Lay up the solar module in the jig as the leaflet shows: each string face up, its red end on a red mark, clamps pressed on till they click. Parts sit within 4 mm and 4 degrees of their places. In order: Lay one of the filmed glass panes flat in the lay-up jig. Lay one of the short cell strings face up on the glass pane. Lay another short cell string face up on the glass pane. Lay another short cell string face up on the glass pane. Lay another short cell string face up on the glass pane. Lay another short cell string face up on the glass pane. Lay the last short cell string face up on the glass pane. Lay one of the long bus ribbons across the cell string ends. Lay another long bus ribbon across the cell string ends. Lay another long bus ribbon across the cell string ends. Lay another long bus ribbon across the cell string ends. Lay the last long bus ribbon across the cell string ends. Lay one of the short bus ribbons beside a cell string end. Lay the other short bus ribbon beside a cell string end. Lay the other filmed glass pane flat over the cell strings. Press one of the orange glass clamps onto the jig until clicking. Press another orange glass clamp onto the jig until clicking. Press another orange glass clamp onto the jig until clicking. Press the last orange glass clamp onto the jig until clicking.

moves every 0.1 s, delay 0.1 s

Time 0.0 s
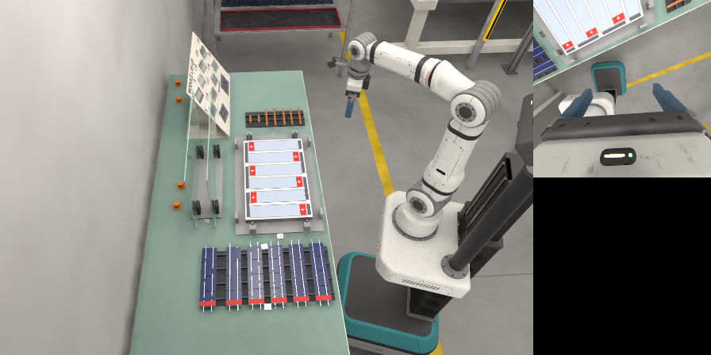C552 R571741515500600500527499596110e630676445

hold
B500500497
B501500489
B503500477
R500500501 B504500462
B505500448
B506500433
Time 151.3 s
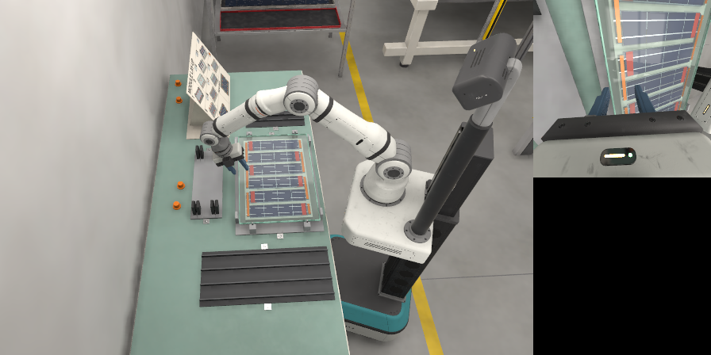C552 R473810499538593502593462504044e525701484

R511487501499500512500
R507492500500500508500
R503496500500500504500
hold
hold
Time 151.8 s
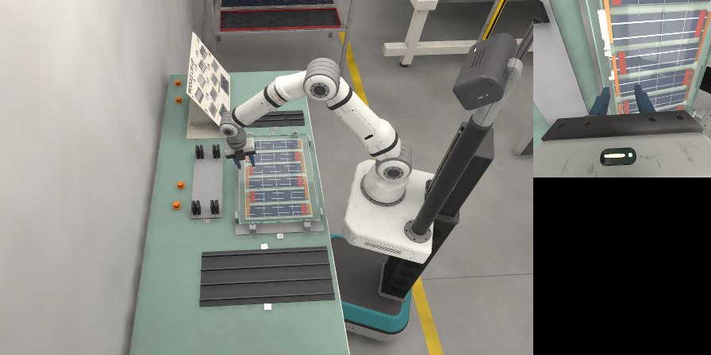C552 R479804499519598501598481504044e537688484

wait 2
R501499500
Re503503500
R500499500
Re505507499
Re506508499
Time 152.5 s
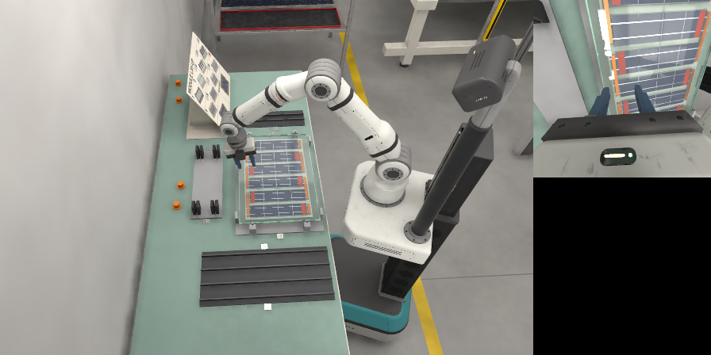C552 R479804499520598501598480504044e538689483

Re507510499
R500498500e508509499
Re508511499
Re508512499
Re508513499
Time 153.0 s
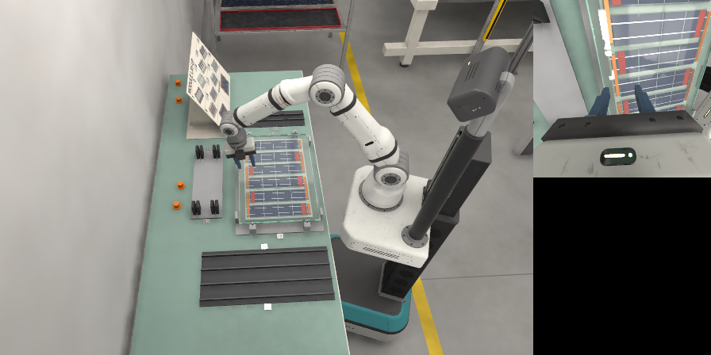C552 R479804499520598501598480504044e542695483

Re508514499
Re509515499
Re509515499
Re508515499
Re508515499
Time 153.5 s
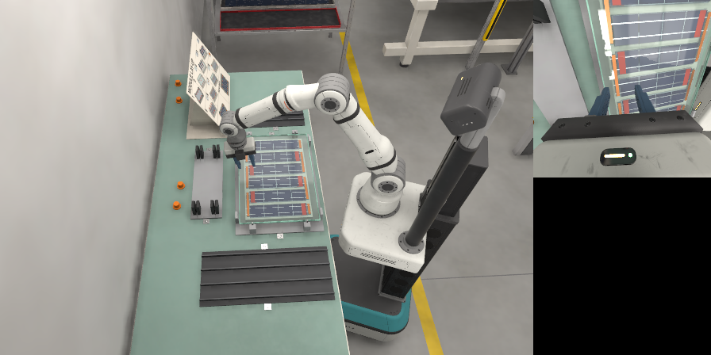C552 R479804499520598501598480504044e547702482

Re508516499
Re507517499
Re507517499
Re507517499
Re506517499
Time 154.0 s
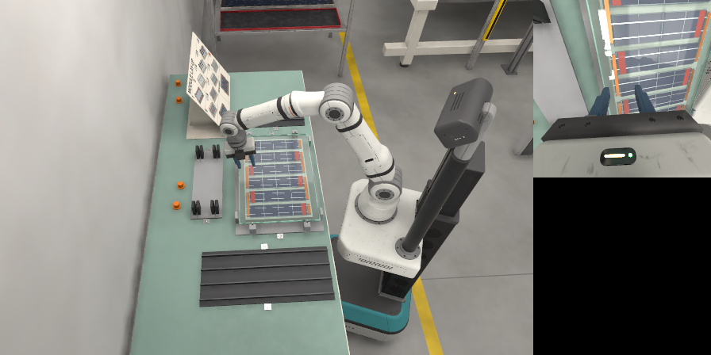C552 R479804499520598501598480504044e551711481

Re505515499
Re504512499
Re503510500
R500501500
Re501506500
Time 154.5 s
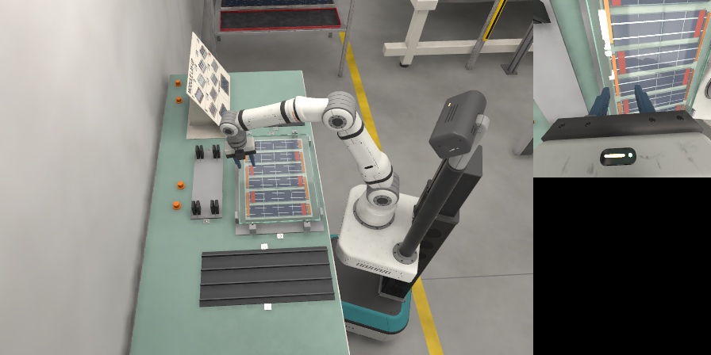C552 R479804499520598501598480504044e553717480

hold
hold
hold
hold
R497501500500497500485
